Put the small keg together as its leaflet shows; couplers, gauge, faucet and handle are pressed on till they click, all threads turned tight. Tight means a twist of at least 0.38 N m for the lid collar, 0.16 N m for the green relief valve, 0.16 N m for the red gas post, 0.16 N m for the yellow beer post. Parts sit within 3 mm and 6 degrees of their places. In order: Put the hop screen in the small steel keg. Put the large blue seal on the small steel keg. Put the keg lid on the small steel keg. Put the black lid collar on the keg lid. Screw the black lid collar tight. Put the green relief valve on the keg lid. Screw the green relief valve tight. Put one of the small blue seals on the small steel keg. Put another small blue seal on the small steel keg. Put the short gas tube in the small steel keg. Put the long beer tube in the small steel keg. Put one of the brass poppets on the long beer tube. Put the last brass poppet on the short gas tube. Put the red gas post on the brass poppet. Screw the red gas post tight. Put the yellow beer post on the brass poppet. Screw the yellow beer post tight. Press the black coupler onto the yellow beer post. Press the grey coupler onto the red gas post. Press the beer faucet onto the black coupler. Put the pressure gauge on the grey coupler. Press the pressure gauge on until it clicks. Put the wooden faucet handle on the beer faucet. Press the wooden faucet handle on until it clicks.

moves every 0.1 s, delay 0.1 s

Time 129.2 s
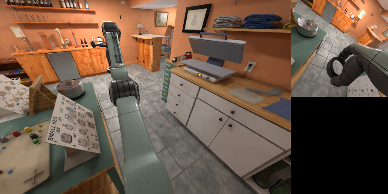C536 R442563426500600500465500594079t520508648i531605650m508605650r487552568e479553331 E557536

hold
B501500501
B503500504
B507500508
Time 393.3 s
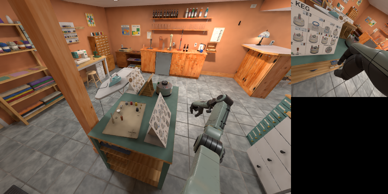C536 R604652401498600505454494589009t519536649i521577650m508552590r487548580e570611307 E557536

hold
R498498500
R491488500
R481478499
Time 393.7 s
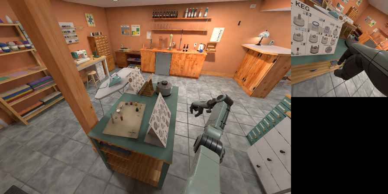C536 R604652401497600505454494588009t519536649i521577650m508552590r487548580e570611308 E557536

R468475498
R459478498
R453481499
R451483499
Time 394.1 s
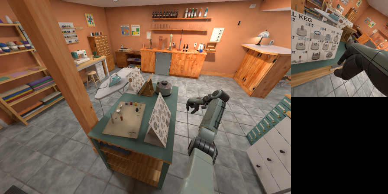C536 R591642400498600506454494589009t519536649i521577650m508552590r487548580e564619308 E557536

R449485498
R449486498
R449487498
R449488499
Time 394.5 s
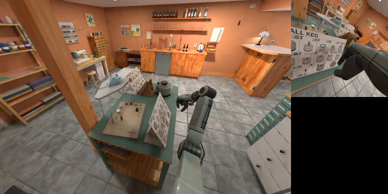C536 R568635399498600506454494589009t519536649i521577650m508552590r487548580e553627309 E557536

R449490499
R448490499
R448492499
R448493500
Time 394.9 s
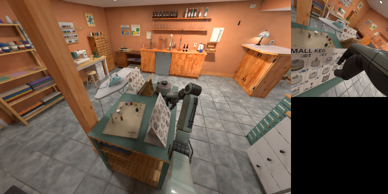C536 R545630399498600505454494589009t519536649i521577650m508552590r487548580e541631311 E557536

R449494501
R449496502
R448498503
R448499504
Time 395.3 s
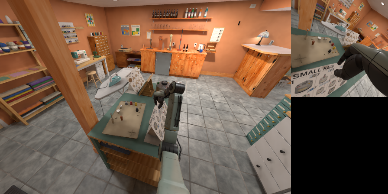C536 R522627399498600505454494589009t519536649i521577650m508552590r487548580e529633313 E557536

R448500505
R448502506
R449504507
R449506508
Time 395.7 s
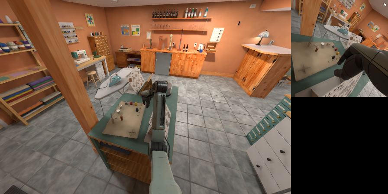C536 R498627401498600505454495589009t519536649i521577650m508552590r487548580e515634315 E557536

R449508509500501500500
R450509509
R451511510
R451513512
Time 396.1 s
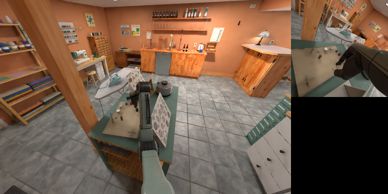C536 R476631405498600504455495589009t519536649i521577650m508552590r487548580e502633315 E557536

R452515512
R453516512
R453516513
R453518513
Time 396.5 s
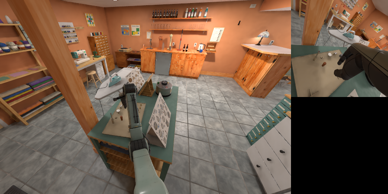C536 R454637411498600504455496589009t519536649i521577650m508552590r487548580e491630315 E557536

R454520513
R456522512
R458525512
R460528511
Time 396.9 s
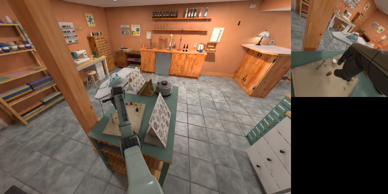C536 R433646416498600504455496589009t519536649i521577650m508552590r487548580e480624316 E557536

R469528509
R479527506
R489523503
R497518502
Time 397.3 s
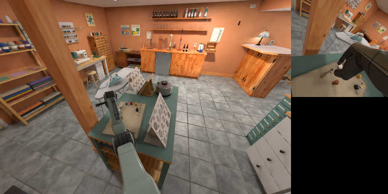C536 R418659420498600504454496589009t519536649i521577650m508552590r487548580e473618317 E557536

R500510501
hold
R501501500
hold
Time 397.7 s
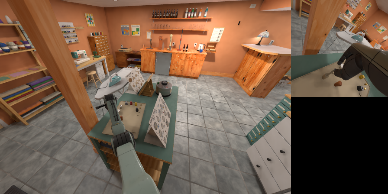C536 R417664421498600505455495589009t519536649i521577650m508552590r487548580e473619316 E557536

hold
hold
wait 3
R501506500
R502511500
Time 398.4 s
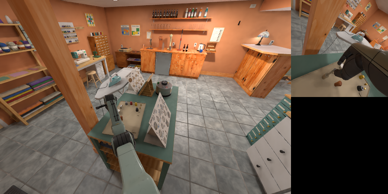C536 R417664421498600505455495589009t519536649i521577650m508552590r487548580e473619316 E557536

R502514500
R501513500
R500511500
R500508500
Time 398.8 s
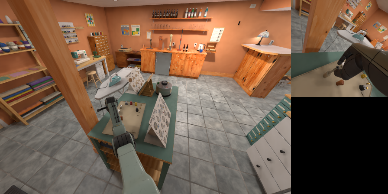C536 R418670421498600505455495589009t519536649i521577650m508552590r487548580e473620316 E557536

R500504500
hold
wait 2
Rt500505499i500497500
Rt500506499i500496500
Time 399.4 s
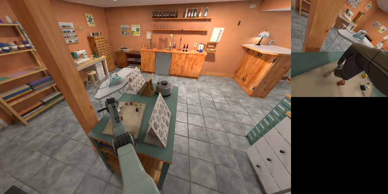C536 R418672421498600505455495589009t519536649i521577650m508552590r487548580e474620316 E557536

Rt500505500i500496500
Rt500503500i500496500
Rt500503500i501496500
Rt500504500i501495500
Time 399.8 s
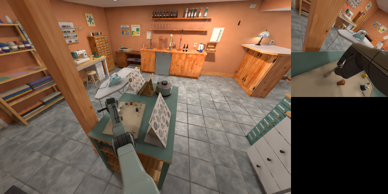C536 R418672421498600505455495589001t520542649i521572650m508552590r487548580e474620316 E557536

Rt500504500i501495500
Rt500501499i500498499
Rt501505498i501495498m500500497r500500498
Rt501507497i501494497m500499496r500500496
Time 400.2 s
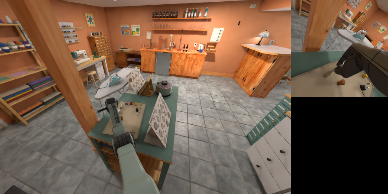C536 R418672421498600505455495589000t519543649i522569650m508552590r487548580e474620316 E557536

hold
Rm500500496r500500496
Rm500500496r500500497
Rt501506499m500500496r500500497
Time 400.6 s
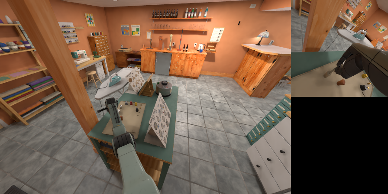C536 R418672421498600505455495589000t519545648i522568649m508552584r487549575e474620316 E557536

Rm500500496r500501497
R500491500
R500475500m500500496r500501497
R500459500
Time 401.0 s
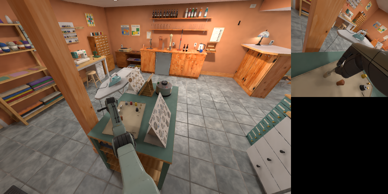C536 R418669421498600505455495589000t519545648i522568649m508552580r487549571e474620316 E557536

R500450500500499500500m500501497r500501497
R499446501500497500500
R498445502500496500500
R498445502499496500500m500501499r500501499
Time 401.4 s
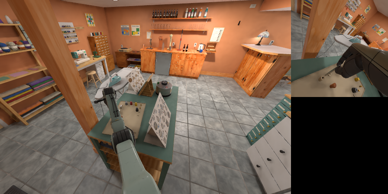C536 R417647421497600505452494588000t519545648i522569649m508553576r487551568e473615318 E557536

R499445503499496500500
R499446503500495500500
R498446502500495500500
R498445502500496500500
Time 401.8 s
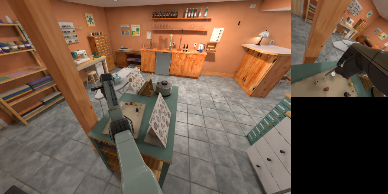C536 R416622423497600505446494584000t519545648i522569649m508554576r487551567e471602324 E557536

R498445502500496500500
R498450502499496500500
R498457501499497500500
R499466501500498500500
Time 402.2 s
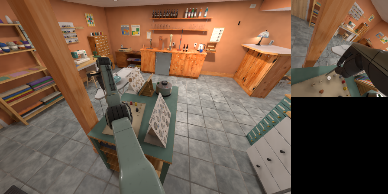C536 R415599424497600504441495581000t519545648i522569649m508554576r487551567e470582328 E557536

R499476501501498500500
R500485500
R500494500
hold
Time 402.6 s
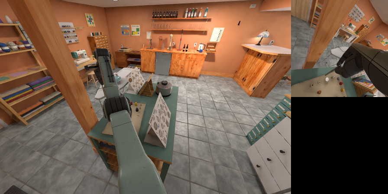C536 R415590424497600505439494579000t519545648i522569649m508554576r487551567e470571329 E557536

hold
hold
R501499500t502506498 B502500498
B507500492
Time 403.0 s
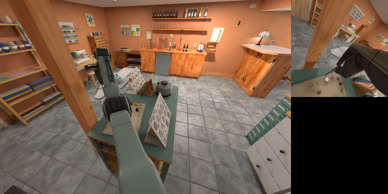C536 R415590424497600505439494579000t519545648i522569649m508554576r487551567e470571329 E557536

B514500482
B522499471
R506500502 B529499462
R506500502 B535499456
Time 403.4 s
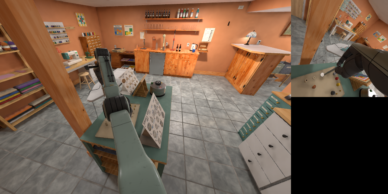C536 R416590424497600505440494579000t520545648i522569649m508554576r487551567e468571328 E557536

B540498450
B544498443
R502499500 B547497441
R503499500 B549497439
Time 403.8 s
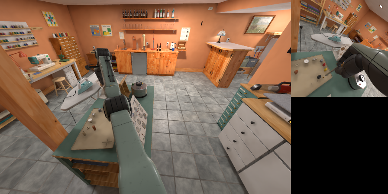C536 R416590424497600505439494579000t520545648i522569649m508554576r487551567e467571327 E557536

B549497438
B549497439
B547497441
B544497445
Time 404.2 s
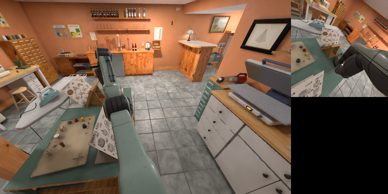C536 R416590424497600504439494579000t520545648i522569649m508554576r487551567e466571327 E557536

B540498450
B535498457
R497499498 B529498463
B523499472
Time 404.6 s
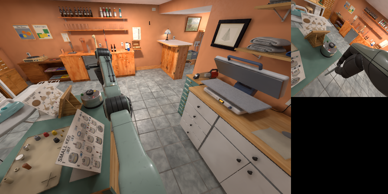C536 R416590424496600504439494579000t520545648i522569649m508554576r487551567e467571327 E557536

B516499482
R497499498 B508499490
R496500498
hold
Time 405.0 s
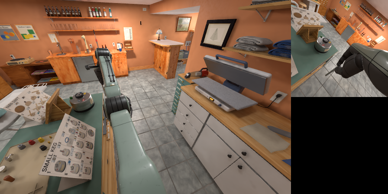C536 R415590424496600504439494579000t520545648i522569649m508554576r487551567e470571329 E557536

hold
hold
hold
B501500501
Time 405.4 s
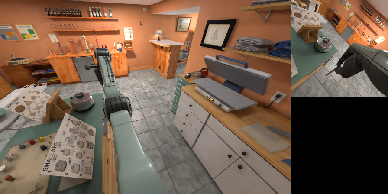C536 R415590424497600505439494579000t520545648i522569649m508554576r487551567e470571329 E557536

B503500504
B506500508
B510500513
B514500518
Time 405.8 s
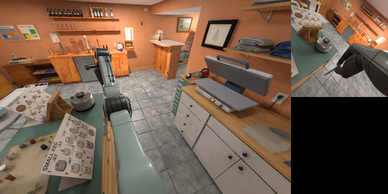C536 R415590424497600505439494579000t520545648i522569649m508554576r487551567e471571329 E557536

B518500522
R499500500 B521501525
B523501529
B527501532
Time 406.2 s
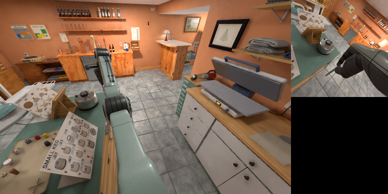C536 R415590424497600505439494579000t520545648i522569649m508554576r487551567e470571329 E557536

B530501535
R501500500 B533502540
B536502543
R499500499 B539502544
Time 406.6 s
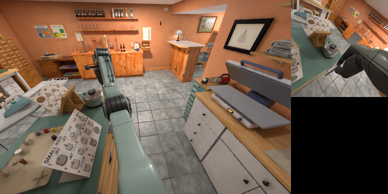C536 R415590424497600505439494579000t520545648i522569649m508554576r487551567e470571328 E557536

B542502547
B544503550
B546503552
B548503553
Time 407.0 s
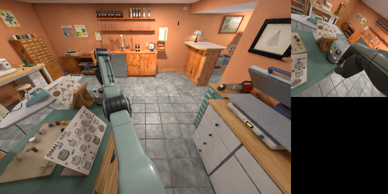C536 R415590424497600505439494579000t520545648i522569649m508554576r487551567e470571328 E557536

B551503555
B553503558
B555504560
R500500500 B557504562
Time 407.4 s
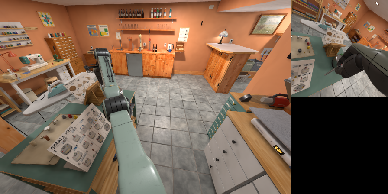C536 R415590424497600505439494579000t520545648i522569649m508554576r487551567e470571328 E557536

R498500500 B558504562
B559504563
B559504565
B560504566
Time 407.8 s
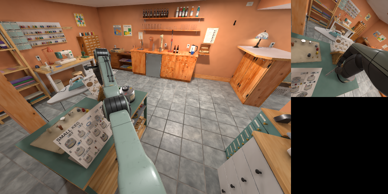C536 R414590424497600505439494579000t520545648i522569649m508554576r487551567e470571328 E557536

B562505567
B563505568
B563505567
B562504566
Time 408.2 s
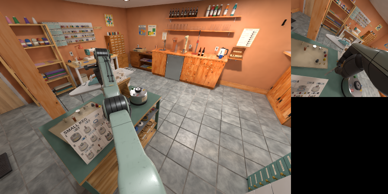C536 R414590424497600505439494579000t520545648i522569649m508554576r487551567e470571328 E557536

B562505567
B562505569
B562505567
B561505565
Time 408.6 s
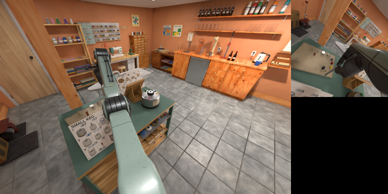C536 R414590424497600505439494579000t520545648i522569649m508554576r487551567e470571328 E557536

B560504565
B559504563
B558504562
B557504560
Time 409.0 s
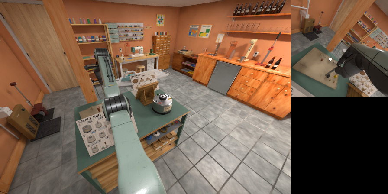C536 R414590424497600505439494579000t520545648i522569649m508554576r487551567e470571328 E557536

B556504558
B554503556
B551503553
R501500500 B549503551
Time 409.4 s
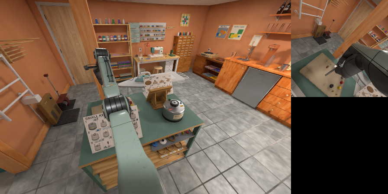C536 R414590424497600505439494579000t520545648i522569649m508554576r487551567e470571328 E557536

B547503549
B545502546
B543502543
B540502541
